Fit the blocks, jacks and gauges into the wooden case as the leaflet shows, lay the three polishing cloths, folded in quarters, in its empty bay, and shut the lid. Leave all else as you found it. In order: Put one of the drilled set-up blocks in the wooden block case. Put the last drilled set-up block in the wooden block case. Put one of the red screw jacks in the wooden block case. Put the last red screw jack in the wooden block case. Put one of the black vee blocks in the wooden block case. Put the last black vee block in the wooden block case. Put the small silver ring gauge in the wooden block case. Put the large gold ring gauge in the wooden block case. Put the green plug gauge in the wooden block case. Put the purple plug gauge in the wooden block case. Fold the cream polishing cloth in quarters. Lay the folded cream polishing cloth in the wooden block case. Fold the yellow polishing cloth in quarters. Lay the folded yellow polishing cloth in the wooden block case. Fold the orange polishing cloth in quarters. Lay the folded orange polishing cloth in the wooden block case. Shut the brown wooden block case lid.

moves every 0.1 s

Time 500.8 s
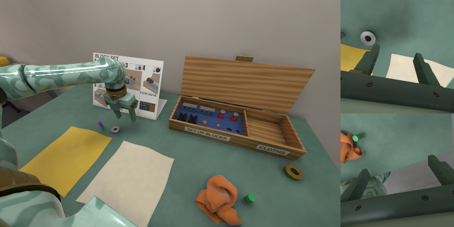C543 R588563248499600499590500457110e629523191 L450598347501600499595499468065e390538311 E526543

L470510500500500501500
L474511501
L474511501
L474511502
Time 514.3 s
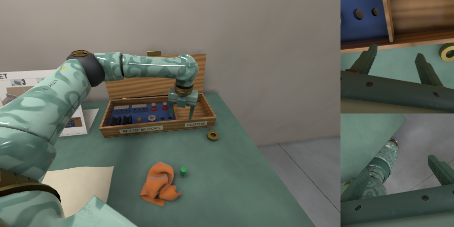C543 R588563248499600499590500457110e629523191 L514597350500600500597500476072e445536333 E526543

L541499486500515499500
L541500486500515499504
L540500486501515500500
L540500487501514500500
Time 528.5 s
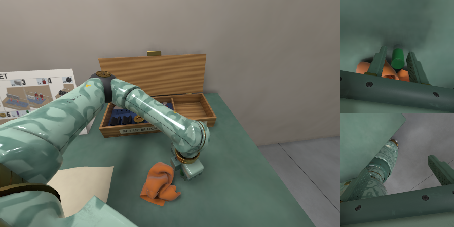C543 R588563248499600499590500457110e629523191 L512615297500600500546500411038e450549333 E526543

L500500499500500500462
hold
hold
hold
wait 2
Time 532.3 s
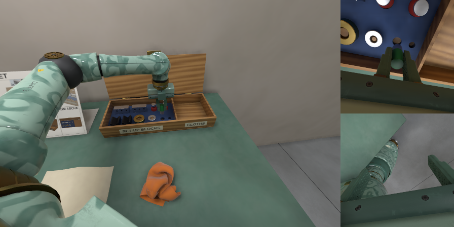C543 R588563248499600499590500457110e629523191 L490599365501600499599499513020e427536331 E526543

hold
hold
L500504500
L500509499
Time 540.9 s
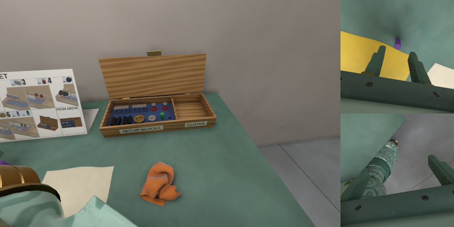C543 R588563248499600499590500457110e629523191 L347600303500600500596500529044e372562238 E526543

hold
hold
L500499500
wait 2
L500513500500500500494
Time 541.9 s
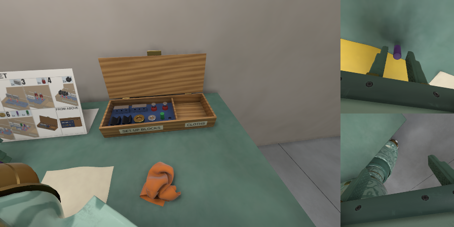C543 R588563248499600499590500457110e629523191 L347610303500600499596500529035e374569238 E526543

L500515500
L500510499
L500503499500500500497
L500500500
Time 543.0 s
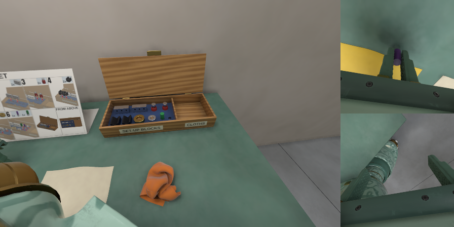C543 R588563248499600499590500457110e629523191 L347614303500600499596500529014e375572239 E526543

L500480500
L501477500
L502476500500500500500
L509474504e494481498
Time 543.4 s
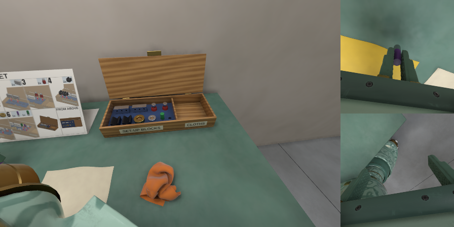C543 R588563248499600499590500457110e629523191 L347605303500600500596500529014e373565238 E526543

L518473507501501500500e494481501
L522472509501502500500e494478500
L524473510500503500500e493476502
L533483513e495481505
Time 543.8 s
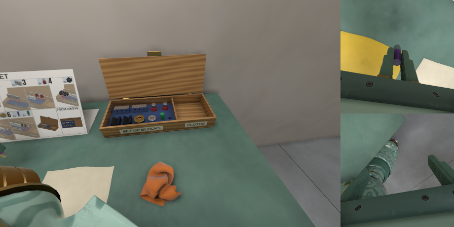C543 R588564249499600499590500457110e629523191 L355595306499600501596501527014e370556238 E526543

L543494516500501499500e496489509
L548499518500501499500e496492514
L548499519500502499500e495489518
L548500518e496490524
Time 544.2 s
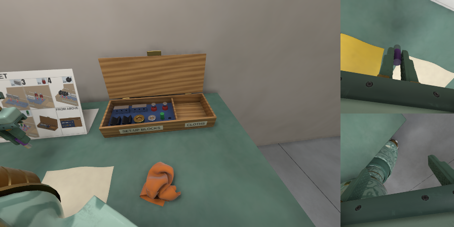C543 R588563248499600499590500457110e629523191 L373591313499600500597501525014e368551244 E526543

L549500518500501499500e496492526
L550500519500501499500e497492531
L549499519e498491534
L548499518501502500500e501491539
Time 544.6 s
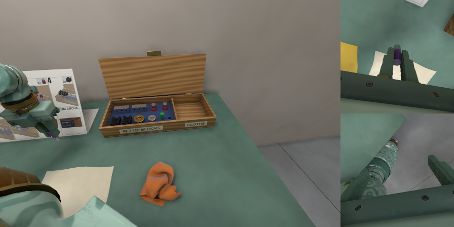C543 R588563248499600499590500457110e629523191 L397591322500600500597500523014e367547257 E526543

L549499519e503492542
L549499519500501499500e506492544
L549500519500501499500
L549499519
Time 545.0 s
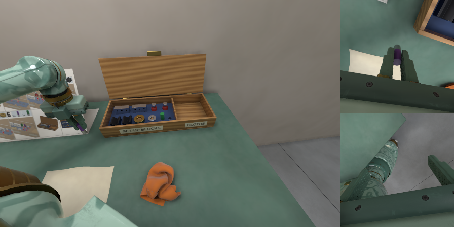C543 R588563248499600499590500457110e629523191 L418591330500600500598500521014e370543277 E526543

L549499519501502499500
L549499519
L549499519
L549499519501501499500
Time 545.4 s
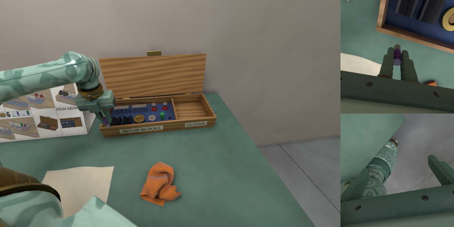C543 R588563248499600499590500457110e629523191 L436591337500600500598500519014e379540298 E526543

L548499519501502499500
L549499519
L549499519501501500500e540492538
L549499519501501500500
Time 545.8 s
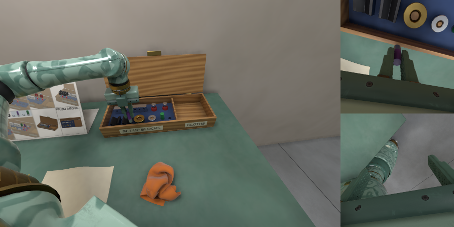C543 R588563248499600499590500457110e629523191 L460591345500600499599500517014e395537315 E526543

L549498520501501499500
L549498519501502499500
L548498519
L549499519501501499500
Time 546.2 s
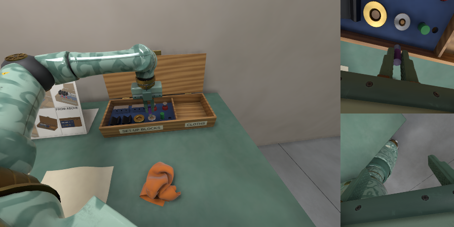C543 R588563248499600499590500457110e629523191 L481590353500600499599500515014e414535327 E526543

L546500519501501499500
L532503517
L518506515
L510508514
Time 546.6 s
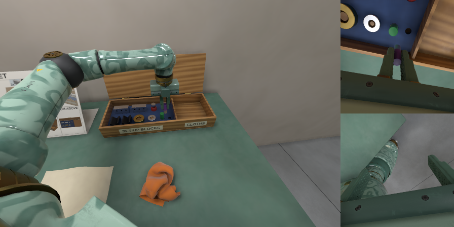C543 R588563248499600499590500457110e629523191 L495592360501600499599499514014e429536332 E526543

L509509514
L509509513
L509507512
L505504507
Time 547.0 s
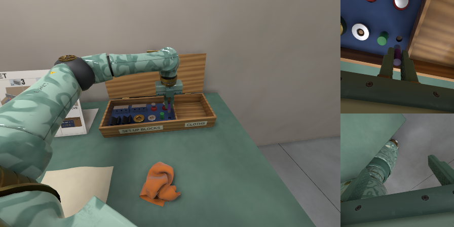C543 R588563248499600499590500457110e629523191 L499596366501600500599499514014e435539333 E526543

L501501503
hold
hold
hold
hold
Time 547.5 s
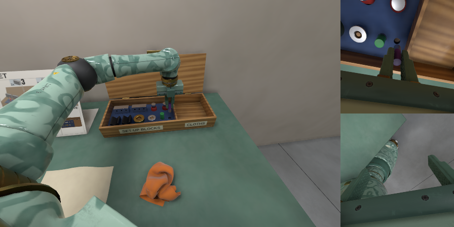C543 R588563248499600499590500457110e629523191 L500596367501600500599499514014e435539333 E526543

L500504499
L500510499
L500512499
L500512498499501500500
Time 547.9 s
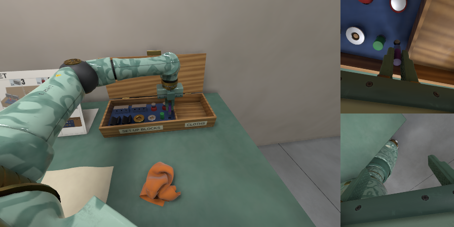C543 R588563248499600499590500457110e629523191 L500600366501600500599499514014e436541333 E526543

L500511498
L500510499
L500507499
hold
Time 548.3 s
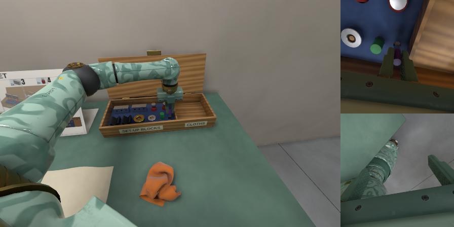C543 R588563248499600499590500457110e629523191 L500604366501600499599499513014e436543333 E526543

hold
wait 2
L499501500
L499503500
L499505500
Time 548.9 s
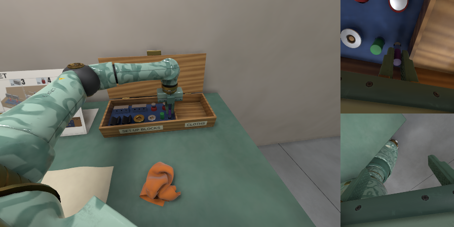C543 R588563248499600499590500457110e629523191 L500605366501600499599499513014e436544333 E526543

L500505500
hold
hold
hold
L499499500
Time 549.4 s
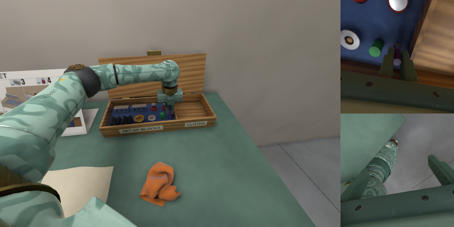C543 R588563248499600499590500457110e629523191 L500606366501600499599499513014e436545333 E526543

hold
L499499499
hold
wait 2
L500500500
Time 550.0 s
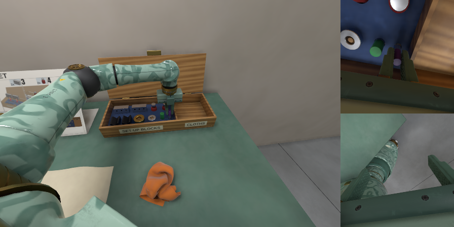C543 R588563248499600499590500457110e629523191 L499606366501600499599499513014e436544333 E526543

L500501500
hold
hold
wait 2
L501499500500499499500
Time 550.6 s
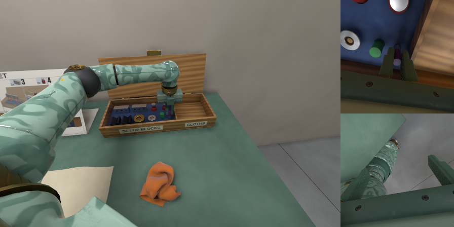C543 R588563248499600499590500457110e629523191 L500607366501600499599499513014e436545333 E526543

hold
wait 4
L501500499
hold
hold
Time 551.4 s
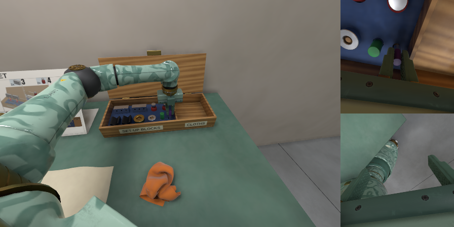C543 R588563248499600499590500457110e629523191 L500607366502600499599498514014e436545333 E526543

hold
L499499500
hold
hold
L499499499
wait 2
L500500500
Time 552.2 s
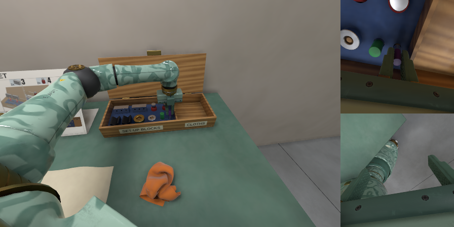C543 R588563248499600499590500457110e629523191 L500607366502600499599498514014e436545333 E526543

L500502500
hold
L500502499
L500502499
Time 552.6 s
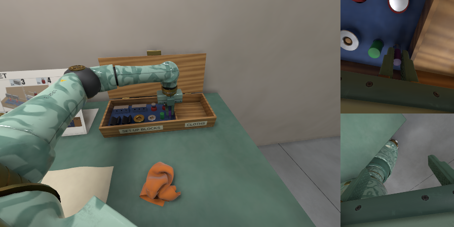C543 R588563248499600499590500457110e629523191 L500608366502600499599498514014e436545333 E526543

L500502500
hold
hold
hold
L499501499
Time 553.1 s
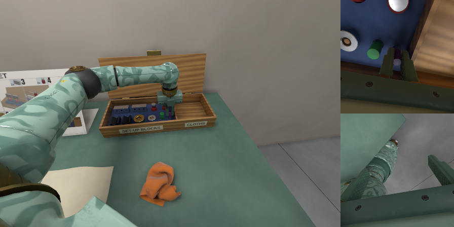C543 R588563248499600499590500457110e629523191 L500608366502600499599498514014e436546333 E526543

L499502499
L500503499
L500503500
L500503500
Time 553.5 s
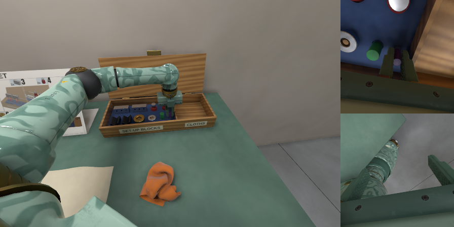C543 R588563248499600499590500457110e629523191 L500610366502600499599498514014e436546333 E526543

L499503499
hold
hold
L500499500
hold
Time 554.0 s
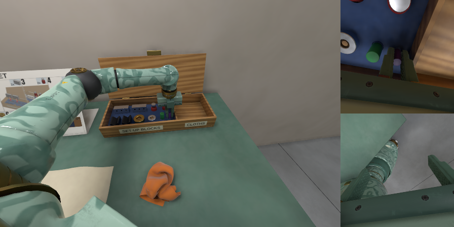C543 R588563248499600499590500457110e629523191 L500611366502600499599498514014e436547333 E526543

L500499500500500500510
L500499500500500500508
hold
hold
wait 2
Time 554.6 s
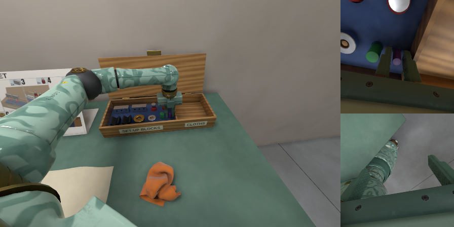C543 R588563248499600499590500457110e629523191 L500611366502600499599498514022e436547333 E526543

L500493499
L500485499
L499482499
L499483499
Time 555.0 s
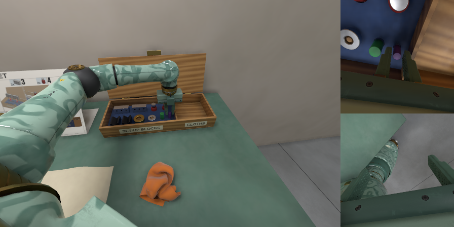C543 R588563248499600499590500457110e629523191 L500606366502600499599498514022e435544333 E526543

L500483499
L499482499500500500509
L495480494
L491478490500500501509
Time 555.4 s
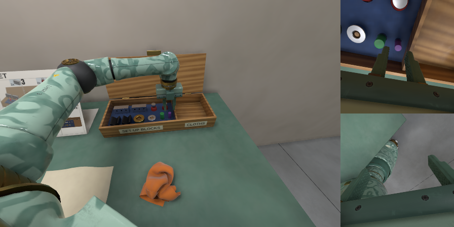C543 R588563248499600499590500457110e629523191 L499598365502600499599498514031e433540333 E526543

L490476487
L489476486500500500518
L483477482500502500500
L477478477500503501517
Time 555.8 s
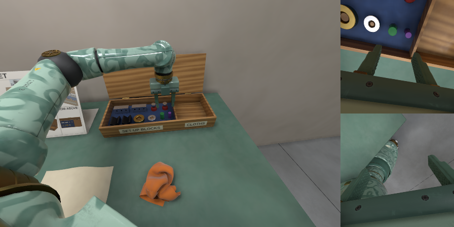C543 R588563248499600499590500457110e629523191 L493588359502600500599498513058e426534331 E526543

L474478475500503501500
L474478475499503501518
L474478475499504501500
L474478475500504501517
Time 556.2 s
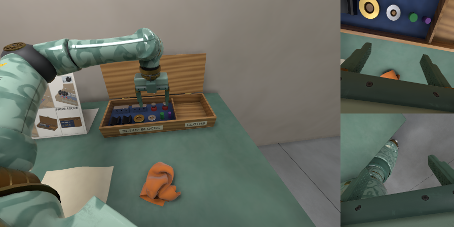C543 R588563248499600499590500457110e629523191 L484580349501600500600499509093e414529326 E526543

L474478474500504501500
L476480475499503501500
L485487484499502501500
hold
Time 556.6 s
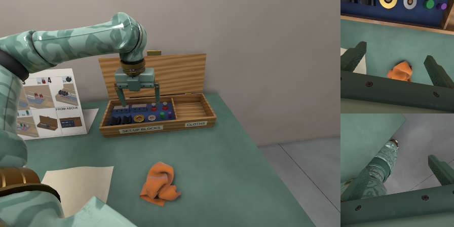C543 R588563248499600499590500457110e629523191 L473571339500600501600500504110e404526321 E526543

hold
L500500500
hold
B497502503
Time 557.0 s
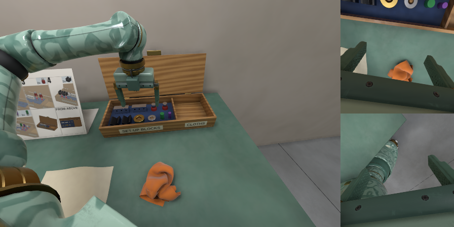C543 R588563248499600499590500457110e629523191 L473571339500600500600500503110e404526321 E526543

B492506510
B486511517
B480515524
B474518531
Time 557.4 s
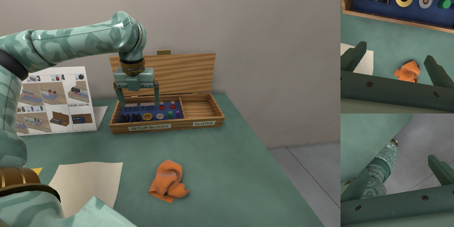C543 R588563248499600499590500457110e629523191 L473571339499600500600501503110e404526320 E526543

B469522537
B466525542
B462527547
B458529550
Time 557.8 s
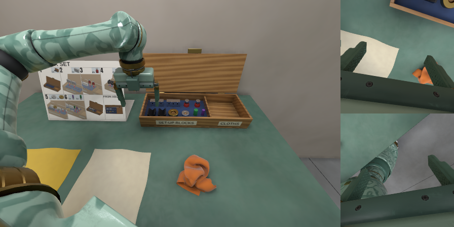C543 R588563248499600499590500457110e629523191 L473571339500600500600500503110e404526320 E526543

B456531552
B455532554
B455531554
B455531553
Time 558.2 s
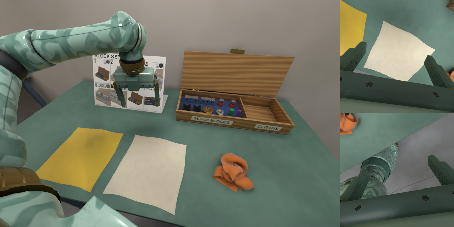C543 R588563248499600499590500457110e630523191 L473571339500600500600500503110e405526320 E526543

B456530552
B458529550
B462527547
B466524541
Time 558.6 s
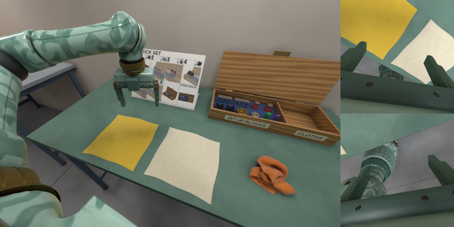C543 R588563248499600499590500457110e628523192 L473571339500600500600500503110e401526318 E526543

B470521536
B475518530
B481515524
B487511517
